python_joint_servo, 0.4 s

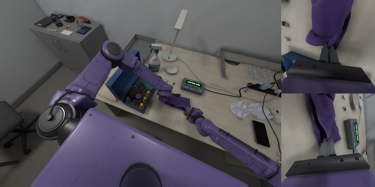R joints 47 70 88 123 -12 38 -7, 463 -190 32, 68 34 -65, 69 -1 72, 2. L joints 94 12 55 97 55 60 -12, 472 -2 28, 26 -7 -96, -97 1 -26, 8. Torso joints 751. Base. Head 25 62. Camera 109 27 697, 43 20 -88, 42 -91 0
right.servo_j([0.825, 1.222, 1.536, 2.143, -0.206, 0.669, -0.129])
right.gripper.move(0.002)
left.servo_j([1.638, 0.215, 0.958, 1.696, 0.960, 1.042, -0.211])
left.gripper.move(0.008)
torso.move(0.751)
base.move(0.000, 0.000, 0.000)
head.move(0.435, 1.082)

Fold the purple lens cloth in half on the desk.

right.servo_j([0.824, 1.222, 1.536, 2.143, -0.207, 0.669, -0.128])
right.gripper.move(0.003)
left.servo_j([1.637, 0.216, 0.954, 1.715, 0.942, 1.044, -0.188])
left.gripper.move(0.003)
